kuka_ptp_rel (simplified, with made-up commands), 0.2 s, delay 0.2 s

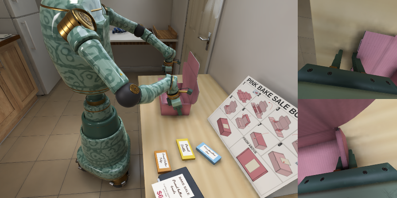R joints 46 37 -67 91 57 -82 81, 509 -216 21, 35 -3 -94, -7 -100 0, 9. L joints 69 28 -94 68 95 -80 63, 514 205 13, -1 1 -100, -7 -100 -1, 30. Torso joints 375. Base. Camera 257 -899 603, 9 82 -57, 100 -10 1

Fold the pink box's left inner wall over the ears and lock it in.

R: PTP_REL {A1 -0.01, A2 0.05, A3 0.01, A4 0.04, A5 0.02, A6 0.03, A7 -0.02}
R: GRIP(4.4)
L: PTP_REL {A1 1.11, A2 0.16, A3 -0.01, A4 1.69, A5 0.80, A6 -1.52, A7 1.84}
